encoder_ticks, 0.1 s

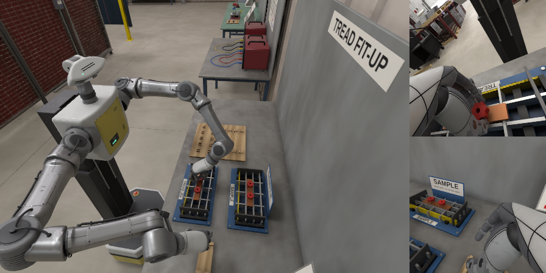R joints 53 91 -61 108 106 -32 26, 628 -401 152, -5 50 -87, 99 10 0, 21, tips 14 25 134, 17 77 136, 7 47 80, -11 43 71. L joints 100 15 -126 59 -12 73 49, 563 -75 61, 0 0 -100, 93 37 0, 27, tips 15 -28 134, 26 -71 135, 7 -71 136, -11 -46 60. Torso joints 745. Base. Camera 730 -754 959, -14 74 -66, 99 16 -3
2650,3082,1350,3275,3257,1685,2341,21,14,25,134,17,77,136,7,47,80,-11,43,71,3187,2224,610,2722,1914,2877,2605,27,15,-28,134,26,-71,135,7,-71,136,-11,-46,60,745,0,0,2048

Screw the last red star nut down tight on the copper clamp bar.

2649,3081,1350,3274,3259,1684,2339,21,14,25,134,17,77,136,6,47,79,-11,43,70,3187,2226,610,2725,1917,2872,2613,28,15,-27,134,26,-71,135,7,-72,136,-11,-46,60,745,0,0,2048
